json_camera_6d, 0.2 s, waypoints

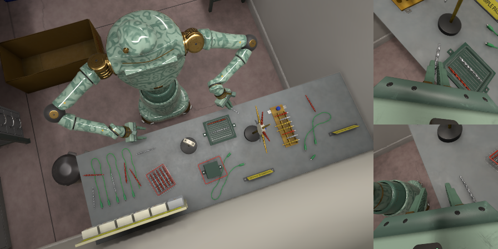R -261 54 1389, 64 8 76, 11 97 -20, 46. L 270 -110 1421, 53 51 67, -57 80 -16, 7. Base. Camera 1463, 1 -19 -98
{"right": {"position": [-0.261, 0.054, 1.389], "rotation": [0.759, -0.209, -0.616, 0.109, 0.974, -0.197], "gripper": 0.046}, "left": {"position": [0.270, -0.110, 1.421], "rotation": [0.627, 0.298, -0.720, -0.570, 0.805, -0.163], "gripper": 0.007}, "base": [0.000, 0.000, 0.000]}

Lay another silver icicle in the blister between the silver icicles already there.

{"right": {"position": [-0.261, 0.054, 1.389], "rotation": [0.759, -0.209, -0.616, 0.109, 0.974, -0.196], "gripper": 0.046}, "left": {"position": [0.270, -0.110, 1.421], "rotation": [0.626, 0.298, -0.720, -0.570, 0.805, -0.163], "gripper": 0.007}, "base": [0.000, -0.045, -0.003]}
